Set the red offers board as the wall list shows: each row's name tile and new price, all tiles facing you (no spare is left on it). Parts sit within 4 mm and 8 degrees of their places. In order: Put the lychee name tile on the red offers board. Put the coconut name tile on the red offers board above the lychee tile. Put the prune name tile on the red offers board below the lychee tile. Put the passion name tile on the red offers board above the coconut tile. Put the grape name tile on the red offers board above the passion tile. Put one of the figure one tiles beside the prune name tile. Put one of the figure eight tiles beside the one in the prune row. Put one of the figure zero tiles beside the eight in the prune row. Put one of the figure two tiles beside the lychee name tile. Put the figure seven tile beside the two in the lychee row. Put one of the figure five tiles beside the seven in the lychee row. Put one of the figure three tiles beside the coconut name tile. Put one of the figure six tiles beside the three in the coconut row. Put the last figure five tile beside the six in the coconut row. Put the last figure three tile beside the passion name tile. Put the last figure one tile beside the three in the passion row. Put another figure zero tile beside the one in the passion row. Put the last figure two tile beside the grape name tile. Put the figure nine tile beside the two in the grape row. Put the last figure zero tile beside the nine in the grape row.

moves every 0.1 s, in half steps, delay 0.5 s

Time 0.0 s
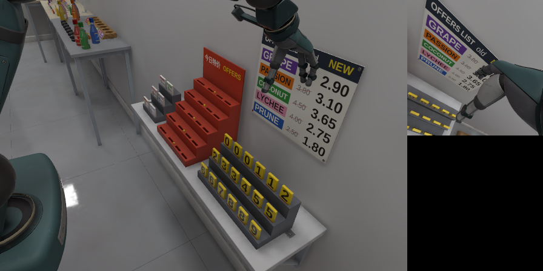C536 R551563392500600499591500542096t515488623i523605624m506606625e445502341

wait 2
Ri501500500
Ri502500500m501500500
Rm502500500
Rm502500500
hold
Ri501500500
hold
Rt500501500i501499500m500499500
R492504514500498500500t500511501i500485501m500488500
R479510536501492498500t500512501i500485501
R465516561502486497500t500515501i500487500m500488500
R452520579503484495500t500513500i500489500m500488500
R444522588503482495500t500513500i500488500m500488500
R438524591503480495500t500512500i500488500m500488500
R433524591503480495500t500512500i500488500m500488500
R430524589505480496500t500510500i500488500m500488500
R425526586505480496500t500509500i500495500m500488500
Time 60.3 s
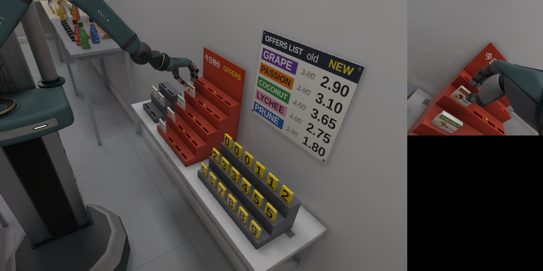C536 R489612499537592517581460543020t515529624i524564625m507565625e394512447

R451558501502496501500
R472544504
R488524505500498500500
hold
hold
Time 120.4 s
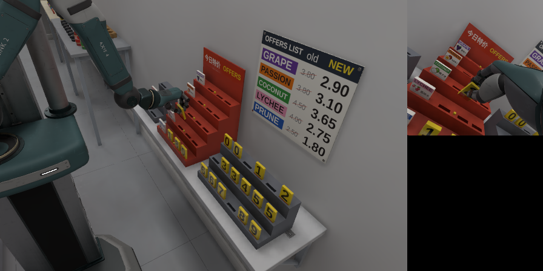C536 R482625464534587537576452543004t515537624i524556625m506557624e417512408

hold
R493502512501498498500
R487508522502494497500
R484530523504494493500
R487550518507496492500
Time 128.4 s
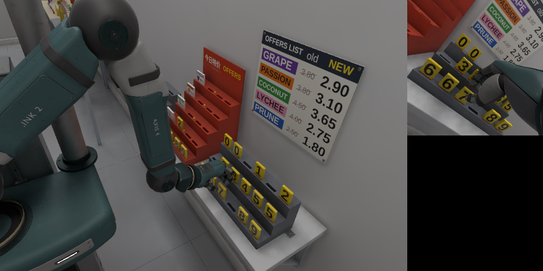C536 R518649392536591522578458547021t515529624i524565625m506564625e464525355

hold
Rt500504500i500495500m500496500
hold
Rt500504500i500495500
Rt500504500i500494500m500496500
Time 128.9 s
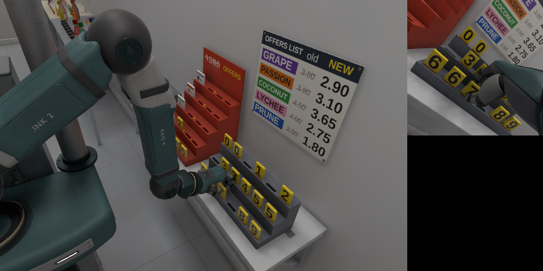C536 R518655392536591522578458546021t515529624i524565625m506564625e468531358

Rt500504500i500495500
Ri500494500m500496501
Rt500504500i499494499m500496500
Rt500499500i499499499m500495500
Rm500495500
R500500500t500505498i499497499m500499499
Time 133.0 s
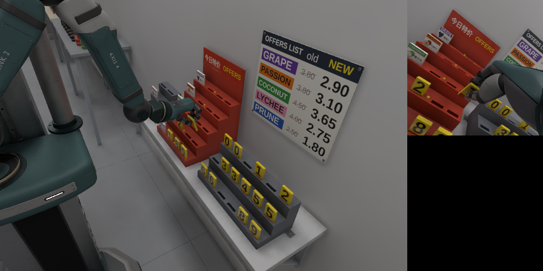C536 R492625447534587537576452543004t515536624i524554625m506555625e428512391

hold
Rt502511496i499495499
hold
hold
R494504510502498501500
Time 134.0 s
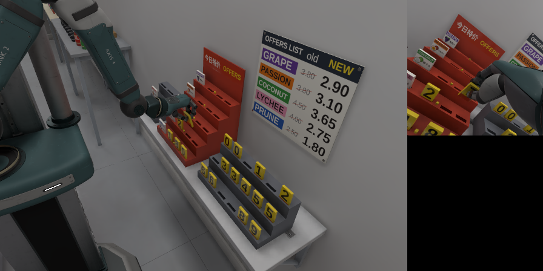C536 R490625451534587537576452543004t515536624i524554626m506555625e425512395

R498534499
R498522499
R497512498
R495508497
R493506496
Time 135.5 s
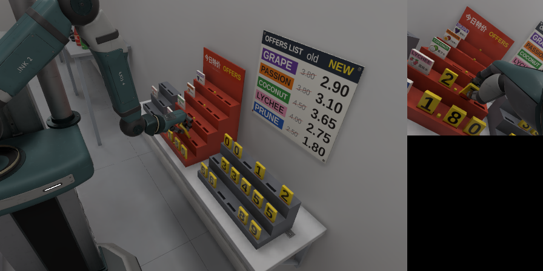C536 R486640453532585541577451542004t515536624i524554626m506555625e433524404

R504510509493492492500
R501512510498490480500
R499512509501490478500
R499508506502494485500
hold
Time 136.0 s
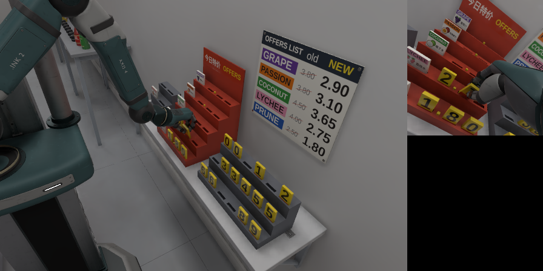C536 R489641454518594530584470545004t515536624i524554626m506555625e430519401

hold
R500500500t501508498i499494498m500498499
Rt500503500i500498500m500499500
R498500499t500499500i500501500m500501500
R497498501t500497500i500503500m500503500
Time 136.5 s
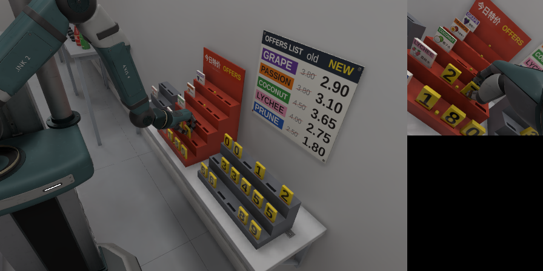C536 R489643456527592529576461552004t516536624i525555626m506555624e433524404

R497488501t500495500i501508501m500505500
R498474499t499492500i500513500m500508500
R501462494t499495500i499509499
R505460487498502499500t499498500i498502498
R515472467498504496500t500501500
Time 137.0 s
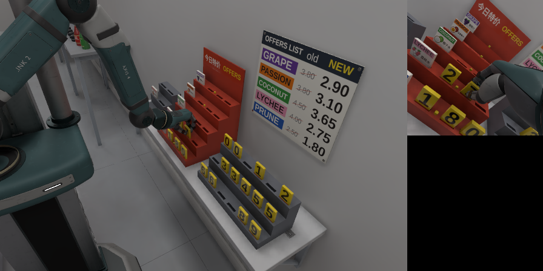C536 R489643456527592530576461552006t516535624i525556627m507555625e433523404

R522484446497508494500
R529490431495510493500
R532492429492510493500i500499500
R527494442494508494500
R520496458496506495500
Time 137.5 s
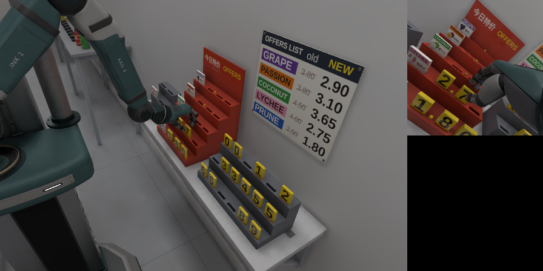C536 R490637455528592529576461552022t515528624i524567626m507564625e429518401

R510498476
hold
R501500498
hold
hold
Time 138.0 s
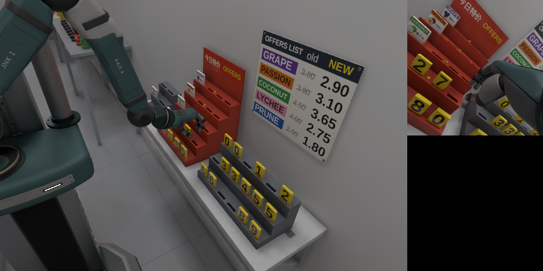C536 R497634439535591523577458548020t515529624i524565626m507564625e431515393

B503500500
B512500500
B524500500
B536500500
B546500500
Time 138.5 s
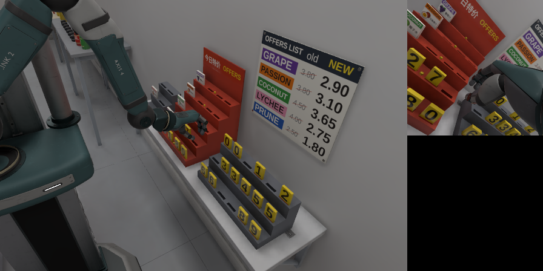C536 R498633436536591521578458547020t515529624i524564626m507564625e431515392

B555500500
B562500500
B566500500
B568500500
B567500500
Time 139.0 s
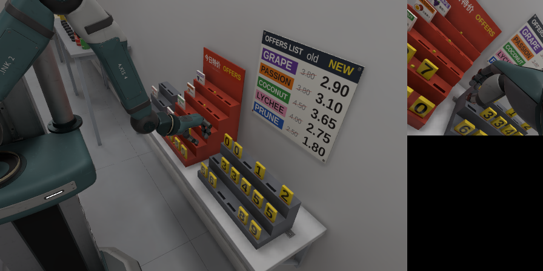C536 R503633429536591521578458547020t515529624i524564626m507564625e436515385

B564500500
B558500500
B551500500
B542500500
B531500500
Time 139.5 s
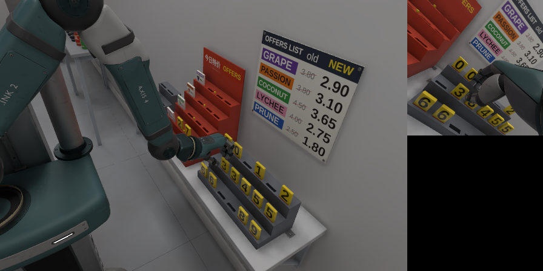C536 R519633401536591521578458547020t515529624i524564626m507564625e453515357

B519500500
R499500502500500500500 B508500500
hold
hold
hold
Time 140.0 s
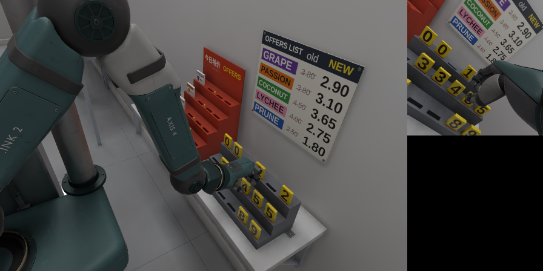C536 R534633376536591521578458547020t515529624i524564626m507564625e468515332

hold
hold
R502500501
R514506508
R525514512
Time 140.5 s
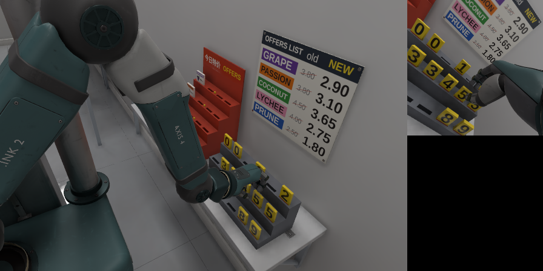C536 R537633372536591521578458547020t515529624i524564626m507564625e470515328

R527526513
R518536508
R509538505
R503534502
R500522500
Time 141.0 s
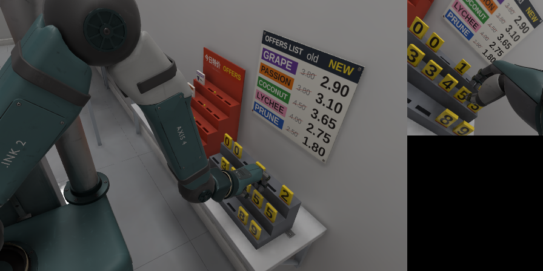C536 R539634373536591521578458547020t515529624i524564626m507564625e471516328

hold
R498500499
hold
hold
hold
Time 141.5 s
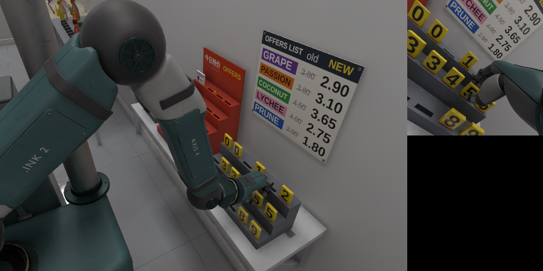C536 R542643375536591521578458547020t515529624i524564626m507564625e477524332

Rt500505500i500495500m500496501
hold
Ri500494500m500496500
Rt500504500i500494500m500494500
Rt500504500i500494500m500494500
Rt500504500i500494500m500495500
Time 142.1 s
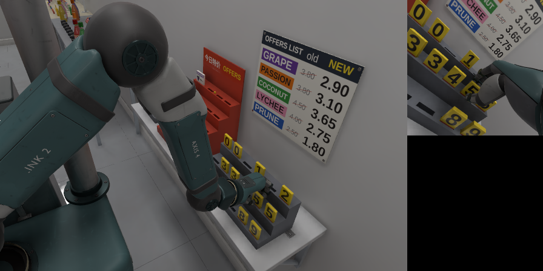C536 R542644375536591521578458547020t515529624i524564626m507564625e478524332

Rt500501499i500498499m500499499
Rt500505498i499497498m500498498
Rt501510497i499496498m499497498
Rt501512496i499495498m499496498
R500490500
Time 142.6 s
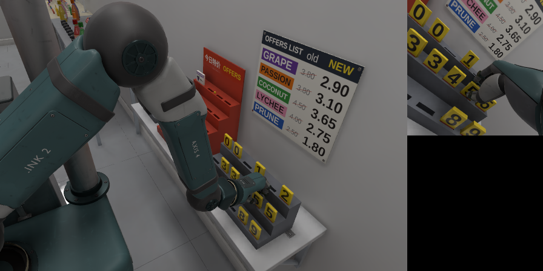C536 R542643375536591521578458547007t515535625i524556626m507557626e478524332

R498476499t501510497
R493468496503502499500i498494498
R485468489
R470468492506502501500
R456464504511500502500
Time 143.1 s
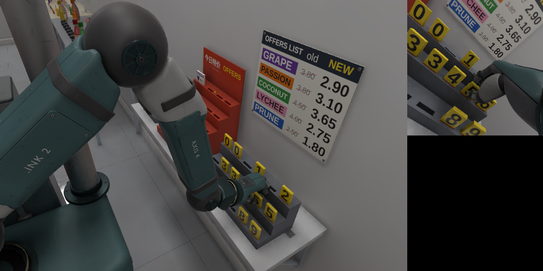C536 R542643375536591521578458547005t515536624i524555625m506556625e478524332

R448456525514496499500
R454448547516494500500
R468454555513492501500
R482470550511494502500
R493486535506496501500
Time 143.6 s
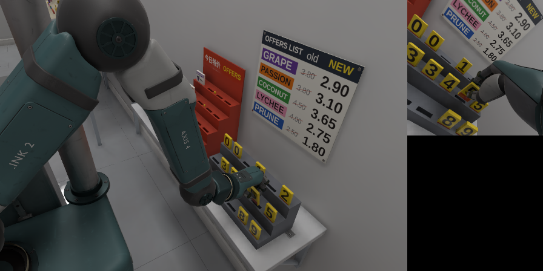C536 R538635374536590524579457544004t515536624i523555625m506556625e473518330

R499496518
hold
R497500501
hold
hold
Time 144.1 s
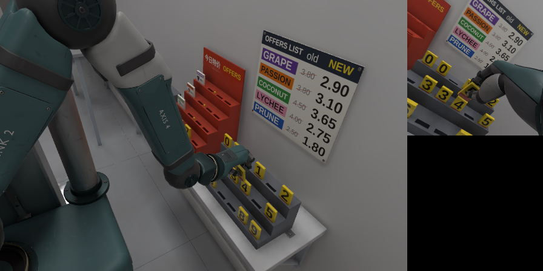C536 R529625385534587536577452543004t515536624i523555625m506555625e464512330

B499500500
B493500500
B482500500
B469500500
B457500500
B447500500
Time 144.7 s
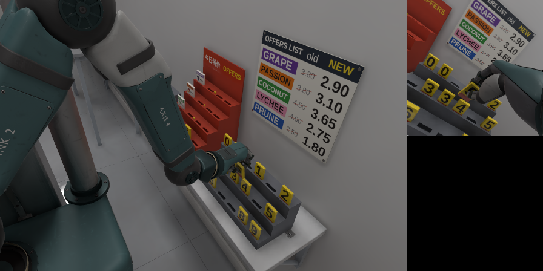C536 R529625386534587537576452543004t515536624i523555625m506555625e464512331

B440500501
B436500501
B434500501
B435500500
B439500500
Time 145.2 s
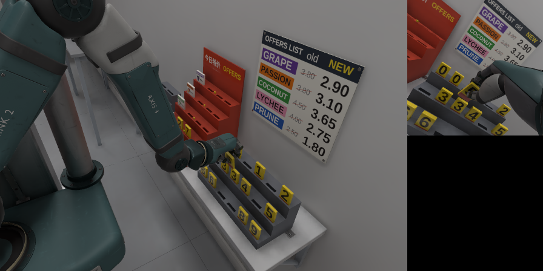C536 R521625399534587537576452543004t515536624i523555625m506555625e458512341

B446500500
Rt500511496m500497499 B455500500
B467500500
B480500500
B492500500
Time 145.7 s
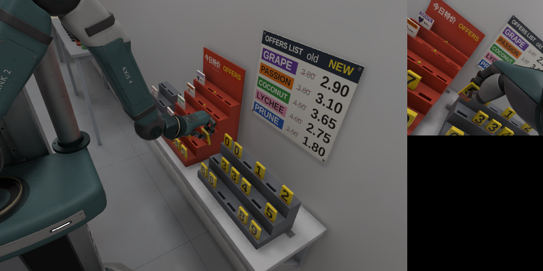C536 R504625428534587537576452543004t515536624i523555625m506555625e440512369

hold
hold
hold
hold
hold
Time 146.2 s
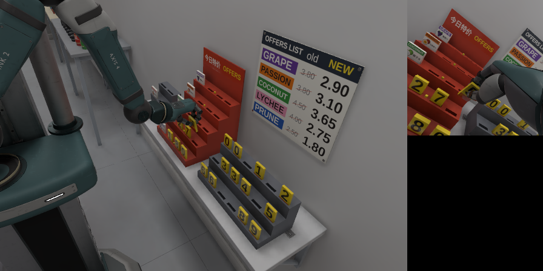C536 R494625444534587536576452543004t514536624i523555625m506556625e430512387

R500502500
R500510500501500498500
R500522500502500497500
R500536500506500494500
R500548500507500492500
R500548500507500492500
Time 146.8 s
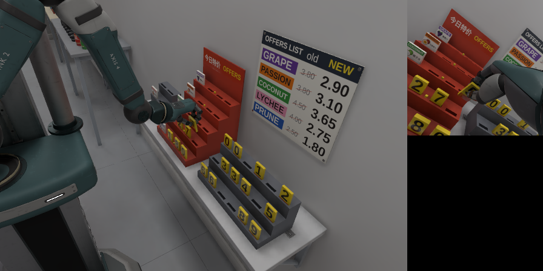C536 R494625443534587537576452543004t514536624i523555625m506556625e429512388

R500542500507500492500
R500532500t502510497
R498522499
R497512498
R495508497
